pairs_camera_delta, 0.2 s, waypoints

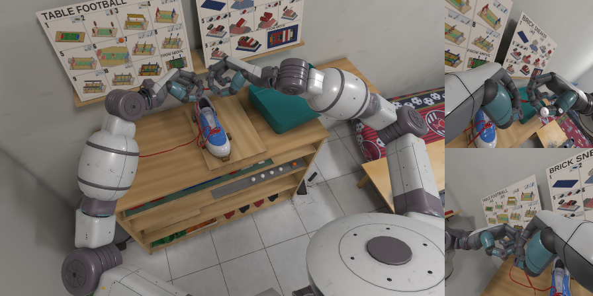R -38 -185 870, -79 52 32, -44 -85 29, 0, tips 25 49 133, 28 65 136, 9 54 86. L -61 -181 885, 89 19 40, 7 83 -55, 0, tips 23 -50 133, 28 -64 136, 9 -56 79. Base. Camera 1826, 0 -54 -84

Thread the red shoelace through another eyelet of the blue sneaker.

R: thumb thumb_x=+1 thumb_y=+8 thumb_z=-4 index index_x=+2 index_y=-9 index_z=-5 middle middle_x=+0 middle_y=+0 middle_z=-4 | L: position x=+0 y=+0 z=+0 thumb thumb_x=+3 thumb_y=-10 thumb_z=-5 index index_x=+3 index_y=+11 index_z=-7 middle middle_x=+0 middle_y=+0 middle_z=+0 | base forward=+0 left=+0 turn_left=+0.0
